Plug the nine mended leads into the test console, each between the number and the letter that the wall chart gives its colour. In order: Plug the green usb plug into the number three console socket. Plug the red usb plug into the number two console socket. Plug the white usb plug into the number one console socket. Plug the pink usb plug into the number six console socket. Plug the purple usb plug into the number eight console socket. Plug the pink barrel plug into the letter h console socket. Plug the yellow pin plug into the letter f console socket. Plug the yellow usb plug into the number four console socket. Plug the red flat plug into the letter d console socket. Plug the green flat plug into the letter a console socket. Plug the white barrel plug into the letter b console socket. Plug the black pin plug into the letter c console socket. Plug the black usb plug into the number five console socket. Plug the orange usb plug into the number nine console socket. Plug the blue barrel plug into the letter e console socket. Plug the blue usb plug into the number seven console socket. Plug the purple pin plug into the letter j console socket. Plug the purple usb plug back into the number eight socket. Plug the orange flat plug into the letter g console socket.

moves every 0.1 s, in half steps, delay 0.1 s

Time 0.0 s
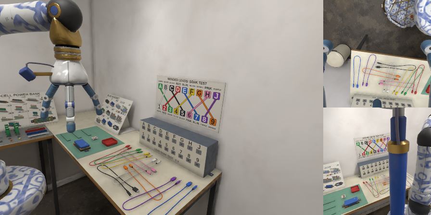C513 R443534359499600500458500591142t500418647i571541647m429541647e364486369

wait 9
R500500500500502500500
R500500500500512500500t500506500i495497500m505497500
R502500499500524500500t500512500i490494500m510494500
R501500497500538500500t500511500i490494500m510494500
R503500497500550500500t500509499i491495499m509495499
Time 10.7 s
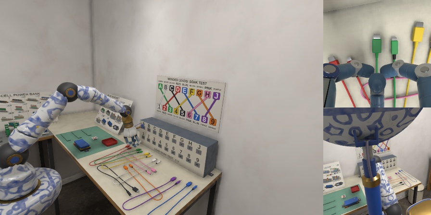C513 R461628501518598510511509401015t500486633i512507632m517491597e392533448

R500504500
R507522506
R511538511500502500500
R509540507
R503530501
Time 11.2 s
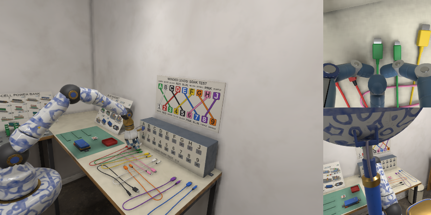C513 R463634502518598510510508401016t500486633i512507632m518490595e394537451

R500518500
R500514500
R503510501
R506504504
R507502506
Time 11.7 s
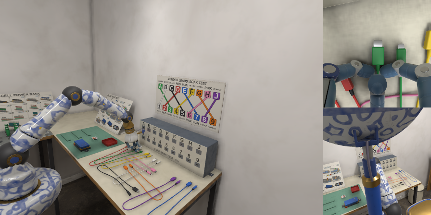C513 R463637503518598510510509401015t500487632i512507632m518490595e395539452

R506502504
R505506502
R503510501
hold
R500510500498500501500
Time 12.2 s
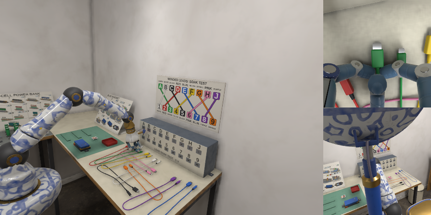C513 R464638503519598511510509401015t500488631i511507632m518490595e396539452

hold
hold
R499506498
R499504498
R500502500
hold
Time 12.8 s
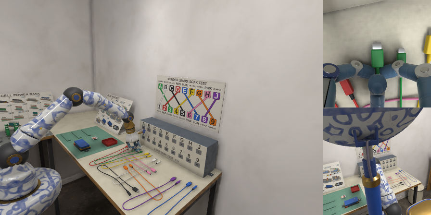C513 R464638503519598510510508401015t500487631i511507632m518490595e396539453

hold
hold
R500502500t500503501i498498501m483509533
R502500499t500504501i497498501m479512537
R503500501t500504501i496498501
